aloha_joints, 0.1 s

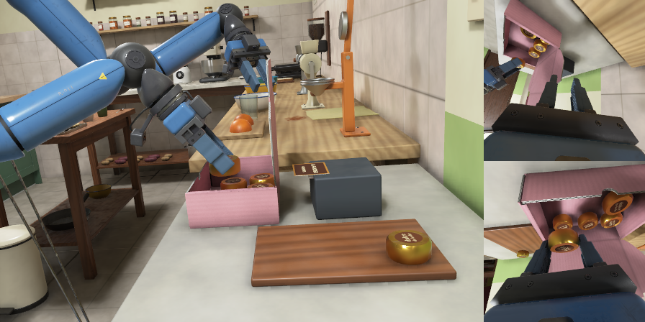R joints -26 -1 112 -17 -78 26, 522 -68 107, 61 -2 -80, 2 100 -1, 55. L joints 14 28 88 46 -104 -66, 628 193 213, 26 -65 -71, 93 37 0, 29. Torso joints 741. Base. Camera 527 -825 293, 3 97 -25, 99 -6 -9
[0.248, 0.491, 1.544, 0.803, -1.807, -1.144, 0.31, -0.459, -0.009, 1.958, -0.294, -1.364, 0.448, 0.59, 0.741, 0.000, 0.000, 0.000]

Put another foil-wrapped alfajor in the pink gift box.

[0.248, 0.492, 1.543, 0.803, -1.806, -1.144, 0.31, -0.594, 0.043, 1.888, -0.404, -1.419, 0.656, 0.55, 0.741, 0.000, 0.000, 0.000]
